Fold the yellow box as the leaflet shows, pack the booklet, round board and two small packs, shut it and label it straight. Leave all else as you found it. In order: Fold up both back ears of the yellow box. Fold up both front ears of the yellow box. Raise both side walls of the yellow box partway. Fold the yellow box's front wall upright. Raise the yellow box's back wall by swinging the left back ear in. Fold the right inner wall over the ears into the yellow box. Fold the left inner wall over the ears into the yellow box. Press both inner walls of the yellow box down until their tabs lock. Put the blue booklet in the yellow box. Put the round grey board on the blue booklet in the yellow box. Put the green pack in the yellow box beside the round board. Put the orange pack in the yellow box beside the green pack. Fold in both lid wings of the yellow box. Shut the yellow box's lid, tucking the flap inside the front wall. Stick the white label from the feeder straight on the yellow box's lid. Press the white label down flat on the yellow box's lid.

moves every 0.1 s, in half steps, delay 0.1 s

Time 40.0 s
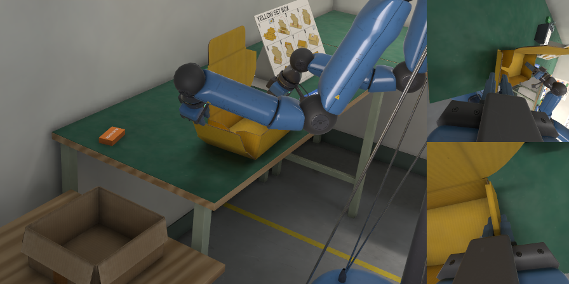C528 R556717712462590522553501585015e656664680 L503687624520571567542432560014e572658587

L483556486512512474500
L500556508508518475500
L508558518505518479520
L519566533503510486500
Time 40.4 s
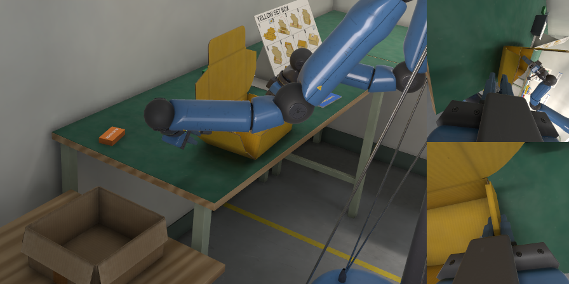C528 R556717712462590522553501585015e656664680 L500699622540558571532419549014e556651584

L529562544501502494540
L530526546
L526490545498500501540
L526470545495500503531
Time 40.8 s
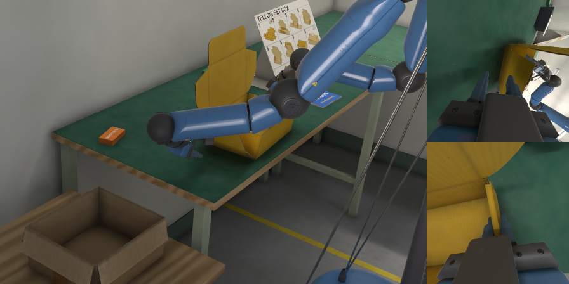C528 R556717712463590522553501585015e656664680 L505707630544556570530417547048e554649587

L526466545493500504500
L528468548493500504500
L529472552493500503500
L530478554495500503500
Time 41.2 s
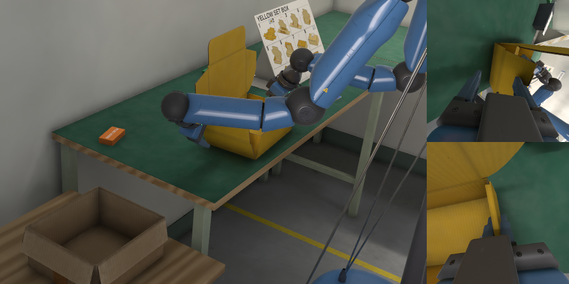C528 R556717712463590522553501585015e655664680 L512700640542561567533421551072e565655591

L532484557495500503500
L530490554495500503500
L527492550492500506500
L525496543486500509500
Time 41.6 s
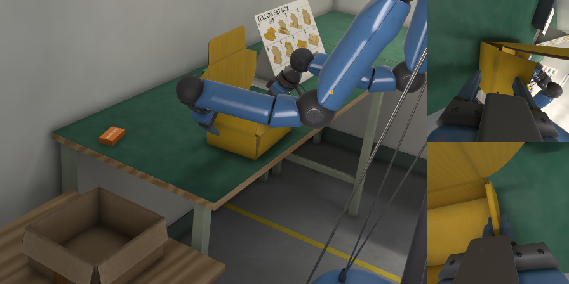C528 R556717712463590522553501585015e655664680 L519697652540565564535424555072e572658594

L522502538479500511500
L518510535476500513500
L516518530478500513500
L514524526476500515500
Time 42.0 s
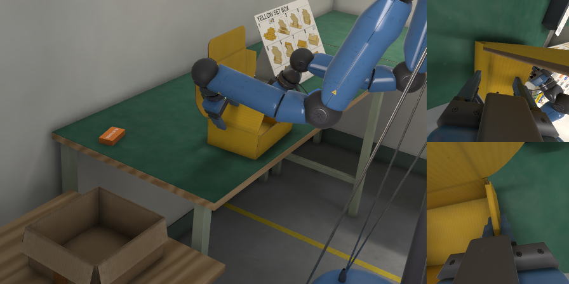C528 R556717712463590522553501585015e655664680 L524698660533578553542438566072e577659597

L511528523474500514500
L508532516476502515500
L504538511477500517500
L501540504487500522500
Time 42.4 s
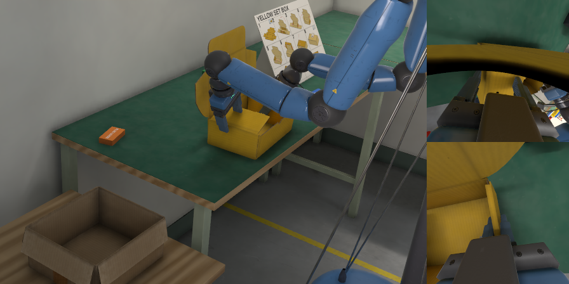C528 R556717712463590522553501585015e655664680 L526704664523590538548456576072e580660601

L496540499496500526500
L492538492497498530500
L489534487494496536460
L490528483488494540460
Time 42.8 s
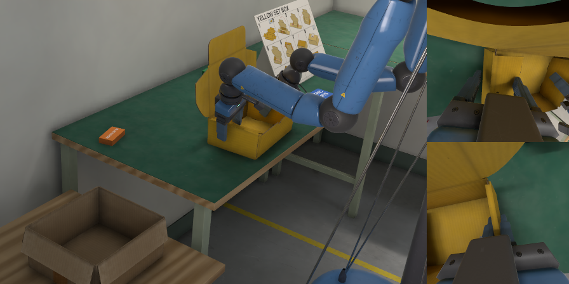C528 R556717712463590522553501585015e655664680 L525712663502594533555471578072e587662598

L488524481486492542460
L491524486488490542500
L494520490491490537460
L497512495495494521460
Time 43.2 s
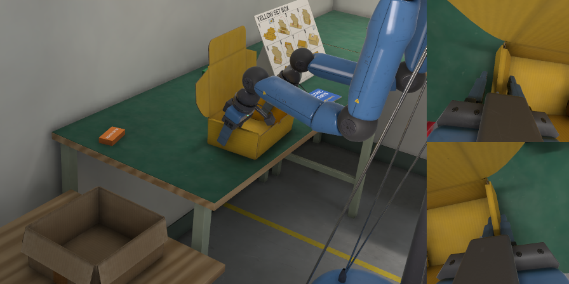C528 R556717712463590522553501585014e655664680 L523717659470592525555495584040e598664592

L497504497498498508468
L493504494
L495506497
R499510504500502498500
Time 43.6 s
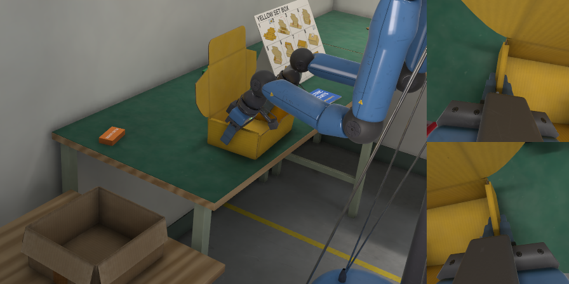C528 R556717712463590522552501585013e655664680 L523717659464590523553500585013e601664589

hold
hold
R501514504 L495510497
R501516506500502498510 L495512495500502498510
R501518506 L495514495
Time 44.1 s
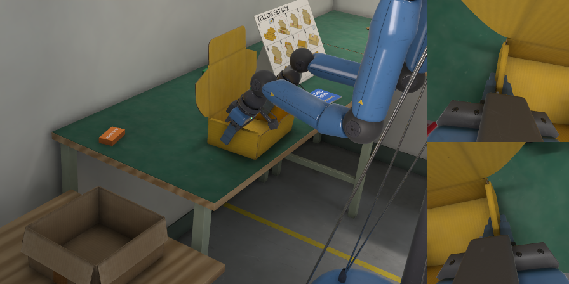C528 R556717712463590523552500585013e655664680 L523717659463590522552500585013e601664590

hold
hold
hold
hold
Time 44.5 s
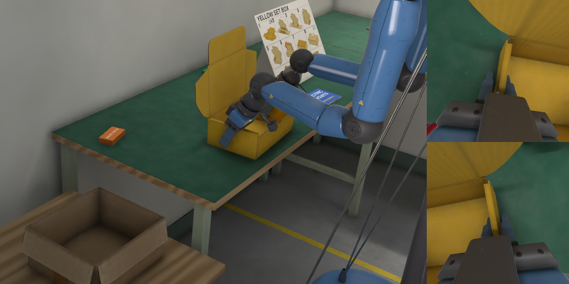C528 R557719712464590523552499585023e655664680 L523719658464591522553500585023e601664589

R502498500500502498500 L500498500498500501500
R504500501512506493500 L499500496488494507500
R505500505521512489500 L497502493479490511500
R504502507514510491500 L496502493486492509500
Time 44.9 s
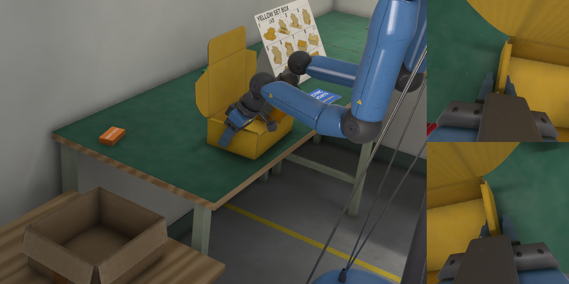C528 R557720713467590527554495584023e654664680 L522719658461590518551505586023e601664590

R506504512 L494504490
R506512510 L494512490
R504520507 L496520493
R504530507 L496528493
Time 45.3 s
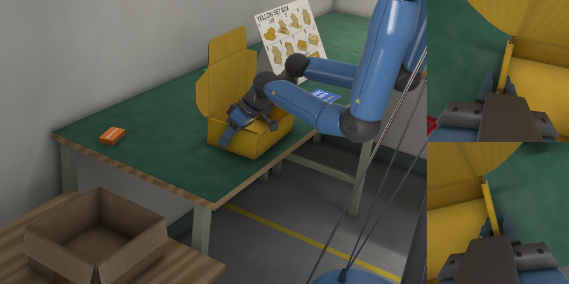C528 R557720713471590534557488581024e653664680 L522719657457590512548511587025e600664591

R504534507 L496534493
R504538507 L496538493
R503540507 L495540495
R503540507 L497540495
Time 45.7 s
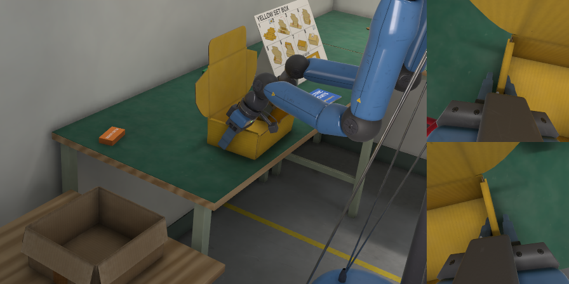C528 R557721713471590533557489581024e652664680 L522721657458590513548510587024e599664592

R501540504 L497538497
R499538504 L496538499
R497536503 L496534501
R497522503 L498522501
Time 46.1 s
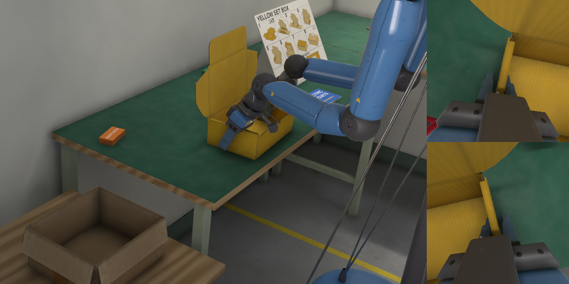C528 R557721713472591532557489581023e651664680 L522721657460591512549510587023e599664592

R496508501503500505511 L497506503501500504511
R492494498493494511500 L499494506510504500500
R492484498486490517500 L500484508520508494500
R496486499489494514500 L501484506517508496500
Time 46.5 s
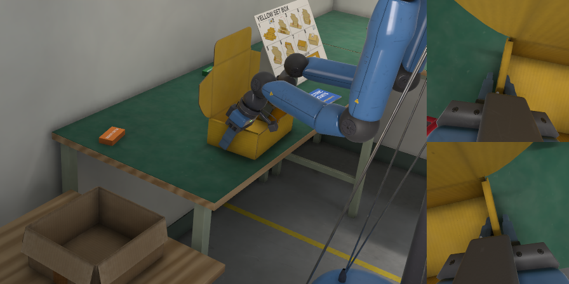C528 R557721712470591528555493583028e653664680 L523720658462591515550507586023e600664591

R500492498 L500490502
hold
hold
hold
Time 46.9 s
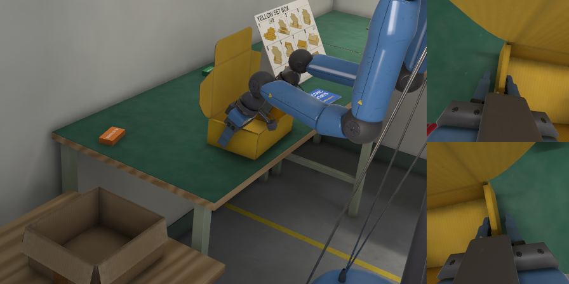C528 R556718712464591522553500585034e655664680 L523718658465591523553500585034e601664590

hold
hold
hold
hold
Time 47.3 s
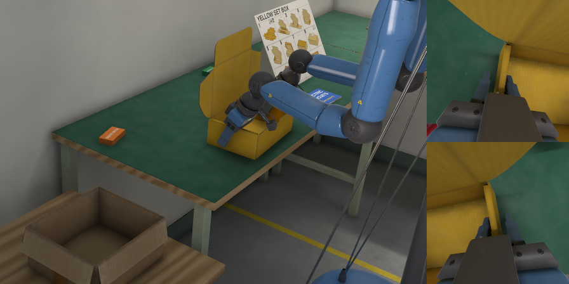C528 R556719712464591522553500585034e655664680 L522718658464591523553500585034e601664589

hold
R500500500
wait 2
R500460498 L502462500
R500422498 L502422500
R500410500 L502410500
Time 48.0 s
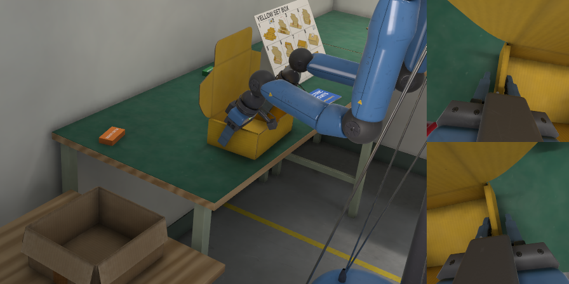C528 R556715712464591522553500585034e655664680 L523715658464591523553500585034e601664589

R500418500 L500418500
R500450500 L500450502
hold
R498500500 L500500500
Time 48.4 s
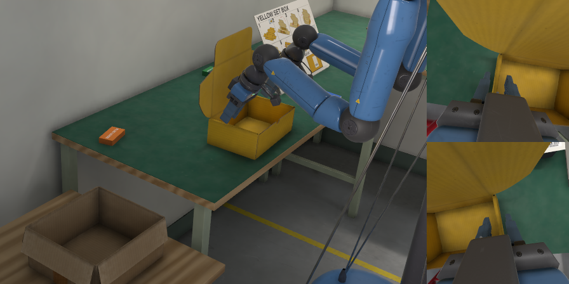C528 R556699712464591522553500585034e653664680 L523698659464591523553500585034e599664591

hold
hold
hold
B500496499
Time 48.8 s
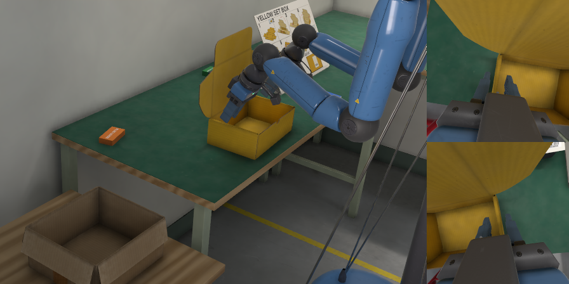C528 R556698712464591522553500585034e653664680 L523698659464591523553500585034e599664591

B502486497
B504472495
B505459493
B506450490
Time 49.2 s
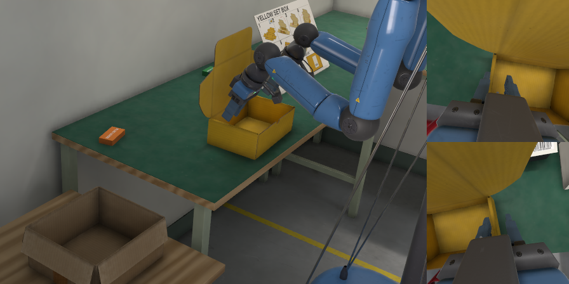C528 R559698717465591523554499584034e656664686 L525698664465591524554499584034e601664597

B507446489
B507447490
L499500498 B505453491
B504464493
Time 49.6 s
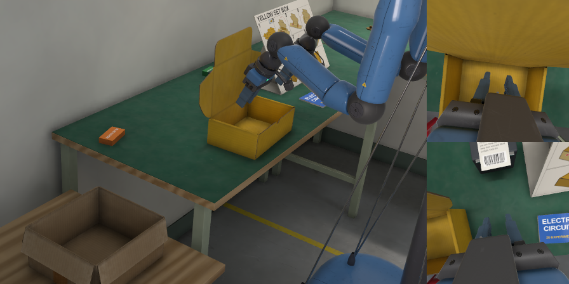C528 R573699743465591524557501582034e667664707 L537698691465591524557500582034e611664620

B503477495
B501491498
hold
hold
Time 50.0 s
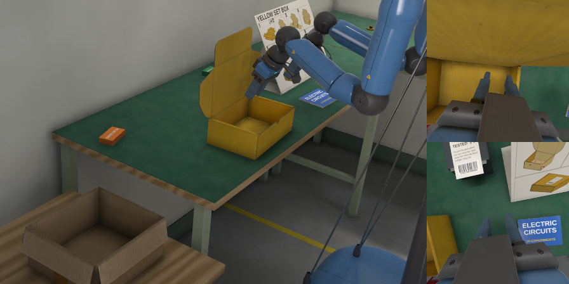C528 R580699755465591524558501582034e674664717 L543698704465591524558500581034e615664631

hold
hold
hold
hold
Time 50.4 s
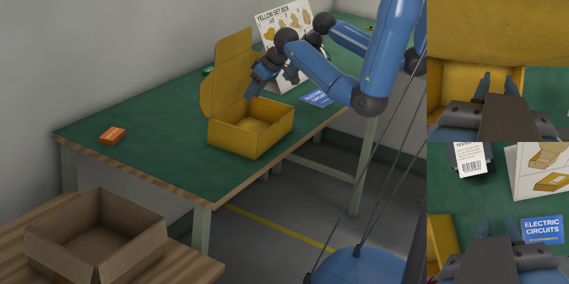C528 R579698753465591525558500582034e673664716 L542698701466591525558499582034e615664630

hold
hold
hold
R523506514495500497510 L535498533497502493500
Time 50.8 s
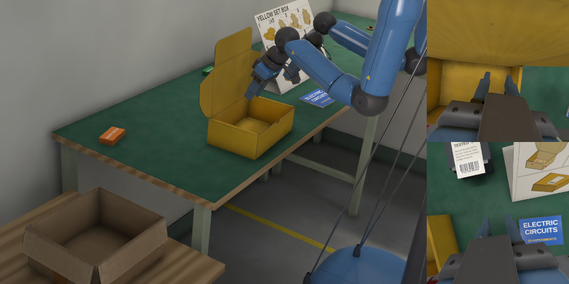C528 R579699754465591524558500582034e674664717 L543698702466591525558500581034e615664631

R548516532487500493500 L573498566497504485510
R558518540486502491500 L586498580496504483500
R559518538486502491500 L586500580496504483500
R556518534486500491500 L583498577496504483500
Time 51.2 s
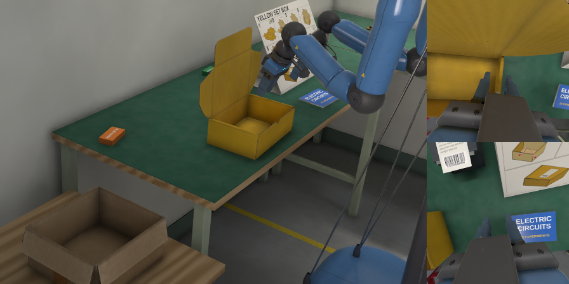C528 R587701759470594518558504581041e676664717 L555698713474594523559497580038e613664636

R554516533486500491500 L581500574496504483500
R554516533486502491500 L583500575496504483500
R555518536486502491500 L583500577496504483500
R557518536486500491500 L583502577496504483500
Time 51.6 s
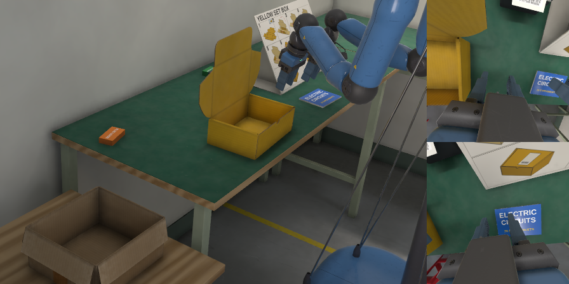C528 R600705766476597507559509580044e678664717 L574698730487597520561492579044e611661647

R555518536486500489500 L581508574496504483500
R553516535486502489500 L576524571496504483500
R555516536486502491500 L571540566496504481500
R555518536486500491500 L568556561498502481500
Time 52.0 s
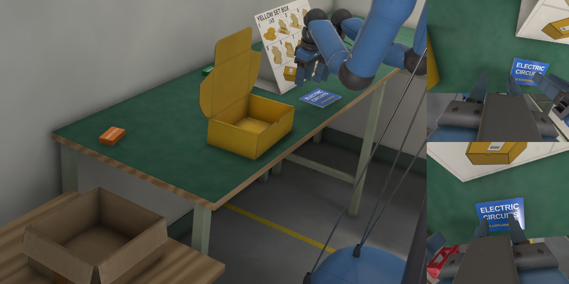C528 R612709774483599496561514578044e676664720 L592701747500599516562487578044e611657661

R552516533488500491500 L561560555497502485500
R533508518493500494500 L535538533498502491500
R509502506 L510512511
R500500500500500498500 L498500500502500499500
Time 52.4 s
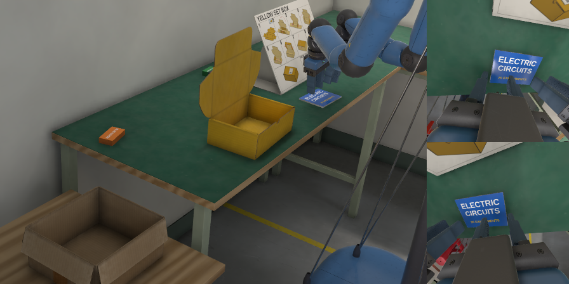C528 R623712781488598486561518577044e675664723 L604712758510599513562483577044e612652671

R499498498
R499502498 L498504500
R498528500500502500500 L497530503
R496552499 L497552505500502500500
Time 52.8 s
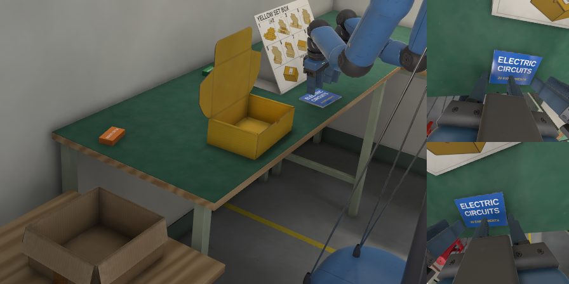C528 R623712781489599487562517577044e675664724 L604712758511598514561482577044e612652671

R497552497 L499552504
R497538495 L501538502
R496520493 L505522505
R492506490 L508508508
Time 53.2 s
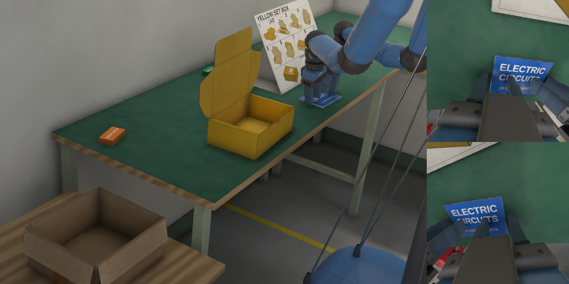C528 R622723780489598486562517576044e675664723 L604723759511598514562482576044e611650673

R491506488 L511508513
R489506487 L515508516
R490506491 L513508515
L511506513
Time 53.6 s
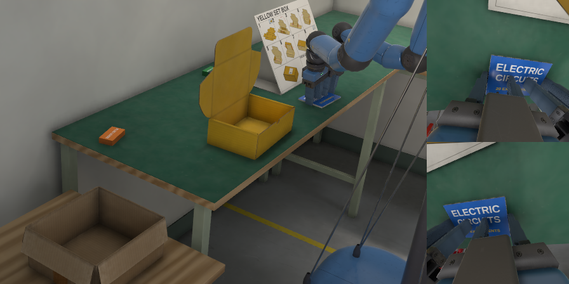C528 R620723778490599488562516577046e675664722 L605723760510599513562484576046e612649676

R493500494492500506500 L509502512510500492500
R495494495488500509500 L510496511515500489500
R497482497 L508484510
R498468500 L506470508
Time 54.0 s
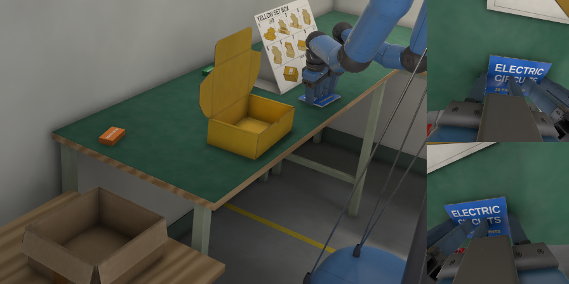C528 R620723778488598485562519576046e675664723 L605723760512598515562481576047e612650674

R499456498 L505452505505500495500
R497452495 L505448503
R497466495 L503464503
hold
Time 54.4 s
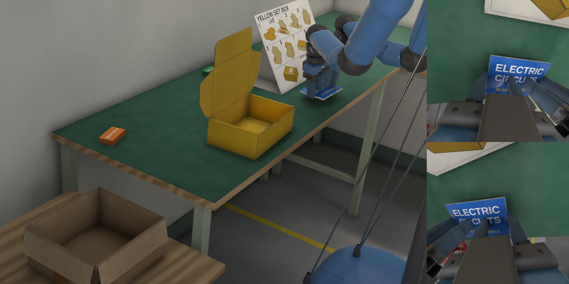C528 R621715779487598484562521576045e675664723 L605715760514598517561478576045e611651672

hold
hold
hold
hold
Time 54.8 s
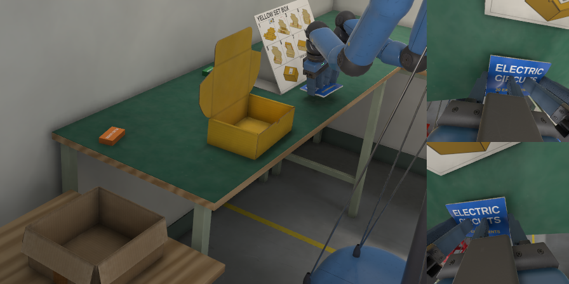C528 R620713779487598484562521576045e675664724 L605714760514597517561478576045e611651672

R476474470498498501500 L485474478
R455452444 L464450453502498500500
R448444434503498507500 L456440442505498503500
R448444432504496509500 L456442441509498506500
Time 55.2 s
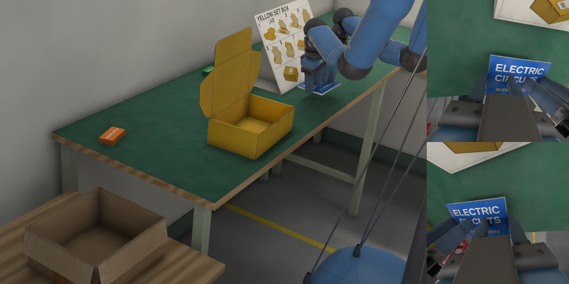C528 R616708773487598483561521576045e674664723 L601709755514598517561478576045e611654667

R446452432502496509500 L457452439507496504500
R447462430499496506500 L455464438
R443476429 L451476437502498500500
R439488426496496501500 L448488434500498500500
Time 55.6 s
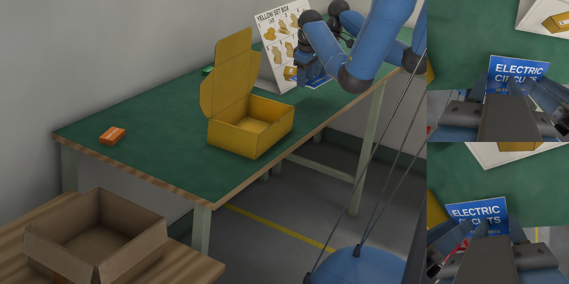C528 R605698759483598487559521578045e674664720 L590698741510597521560477577045e610659655

R438496424494496499500 L447496430497496495500
R436500421493496496500 L445498430498496491500
R436500421493496496500 L445500430497498493500
R436498421494496499500 L447500430499498496500
